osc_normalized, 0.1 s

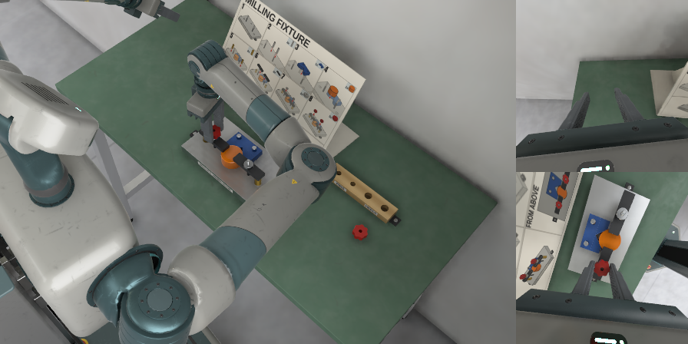R 486 197 943, 0 0 -100, -94 -33 0, 35. L 605 582 1003, 62 18 -77, 28 -96 0, 60. Camera 3 -549 2124, 35 41 -84, 78 -63 2

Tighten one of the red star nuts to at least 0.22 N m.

[0.000, 0.000, 0.000, 0.000, 0.000, 0.000, 0.61, 0.000, 0.000, 0.000, 0.000, 0.000, 0.000, 0.06]
